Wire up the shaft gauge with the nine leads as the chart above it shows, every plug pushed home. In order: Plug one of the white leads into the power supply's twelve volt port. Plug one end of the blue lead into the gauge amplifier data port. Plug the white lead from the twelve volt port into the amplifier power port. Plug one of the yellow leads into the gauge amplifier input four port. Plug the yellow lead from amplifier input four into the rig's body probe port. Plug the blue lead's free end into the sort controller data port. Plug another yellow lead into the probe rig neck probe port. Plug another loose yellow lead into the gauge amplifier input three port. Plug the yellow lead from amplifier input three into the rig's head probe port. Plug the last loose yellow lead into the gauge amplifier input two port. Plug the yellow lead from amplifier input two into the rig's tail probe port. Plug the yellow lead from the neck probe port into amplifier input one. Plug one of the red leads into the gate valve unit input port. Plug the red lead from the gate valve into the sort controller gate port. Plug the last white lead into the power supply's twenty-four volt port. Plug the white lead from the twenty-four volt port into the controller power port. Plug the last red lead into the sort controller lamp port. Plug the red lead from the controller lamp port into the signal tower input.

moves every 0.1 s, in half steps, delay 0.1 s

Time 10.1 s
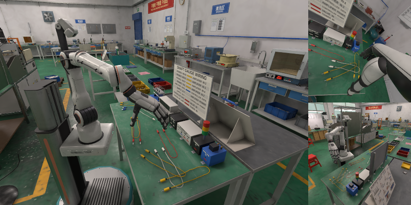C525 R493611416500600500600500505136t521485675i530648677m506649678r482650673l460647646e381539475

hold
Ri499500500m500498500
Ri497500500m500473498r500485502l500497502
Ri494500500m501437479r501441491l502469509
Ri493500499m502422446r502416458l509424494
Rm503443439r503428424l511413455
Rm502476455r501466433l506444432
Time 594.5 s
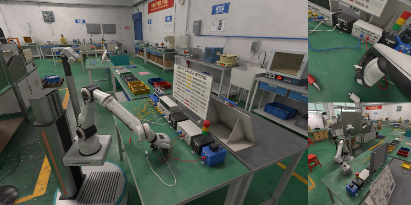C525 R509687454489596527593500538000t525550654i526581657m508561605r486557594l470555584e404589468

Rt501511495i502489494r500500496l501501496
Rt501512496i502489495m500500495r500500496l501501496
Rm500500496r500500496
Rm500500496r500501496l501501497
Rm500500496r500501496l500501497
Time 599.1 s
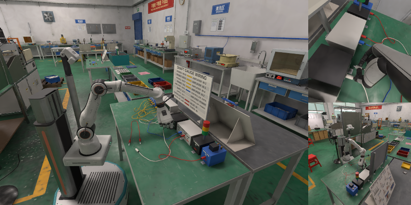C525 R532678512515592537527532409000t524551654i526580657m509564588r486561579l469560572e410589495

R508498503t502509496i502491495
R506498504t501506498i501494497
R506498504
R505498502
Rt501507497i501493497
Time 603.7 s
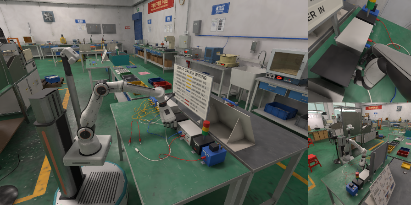C525 R536676513514592536537529412010t524544655i525589657m509563603r486557590l469555581e410590495

R470448463496478497500r500500503l501500503
R462450452494460496500r500500501
R454464440494452496500r500500501
R449482434496452496500
R447494430495452494500
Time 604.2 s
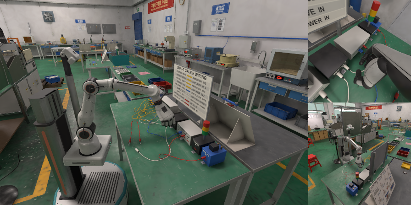C525 R525666500505593535567523429009t524545655i525589657m509562605r486557594l470555584e394584488

R448496432495454494500
R449498434495454494500
R450498436496456493500
R452498439497458495500
R453498441497458495500
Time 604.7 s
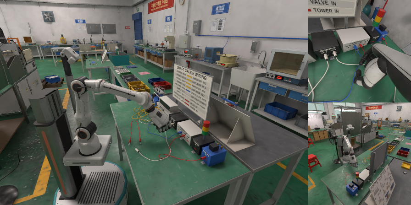C525 R511666482496595532591516463009t524545655i525589657m509562605r486557594l470555584e380582485

R455500442497458495500
R454500440499458494500
R453500441500458496500
R452500439500456496500
R451500437500454496500
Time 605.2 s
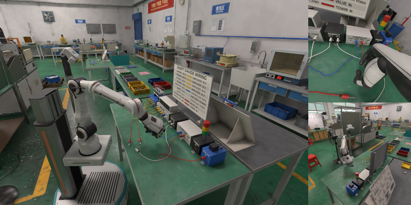C525 R498666466490595528600510502009t524545655i525589657m509562605r486557594l470555584e379582484

R449500434502452495500
R446500433502452495500
R445502431503450496500
R447504435504452498500
R456508444504458500500
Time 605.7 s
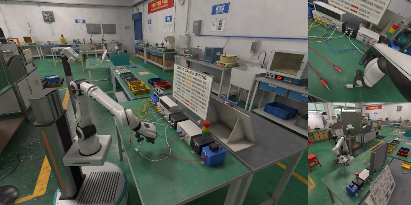C525 R484666448486596524589501545009t524545655i525589657m509562605r486557594l470555584e386583477

R465510457504466500500
R477516471504476503500
R485520483502484504500
R492514493500492504500
R497504499
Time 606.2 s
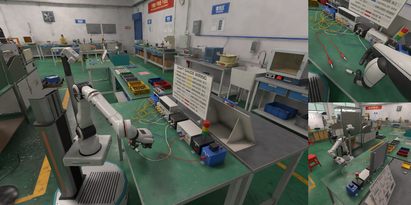C525 R478670441483596524579499561009t524545655i525589657m509562605r486557594l470555584e392585470

hold
hold
R495508507
R488518513
R485528519500498500500
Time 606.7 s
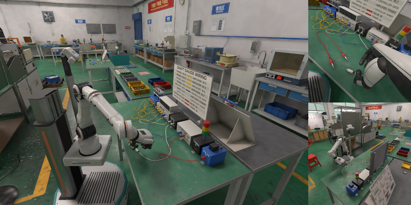C525 R477672442482595523579500562009t524545655i525589657m509562605r486557594l470555584e392585470

R482536522
R483540520
R486540516
R491538509
R497530504
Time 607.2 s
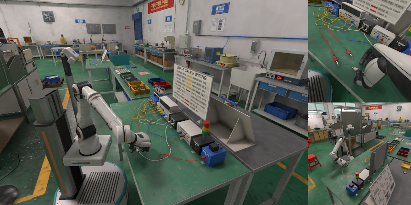C525 R473683447481595523578500562009t524545655i525589657m509562605r486557594l470555584e391584471

R498522501
R498514501
R498510501
R498506501
hold
